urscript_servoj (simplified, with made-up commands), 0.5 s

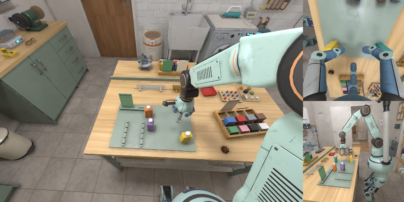R joints -12 12 120 -3 41 35, 387 79 139, 0 0 -100, 93 -37 0, 52, tips 0 -33 146, 29 17 146, -30 17 147. Torso joints 288. Base. Camera 47 214 683, 62 3 -78, 5 -100 0
servoj([-0.2014, 0.2171, 2.0862, -0.0440, 0.7163, 0.6129])
rq_move(163)
set_thumb([0.000, -0.033, 0.146])
set_index([0.029, 0.017, 0.146])
set_middle([-0.030, 0.017, 0.147])
set_torso([0.288])
set_base([0.000, 0.000, 0.0000])

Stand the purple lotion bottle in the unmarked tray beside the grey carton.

servoj([-0.4843, 0.2762, 1.9978, -0.0840, 0.7585, 0.9217])
rq_move(162)
set_middle([-0.029, 0.017, 0.147])
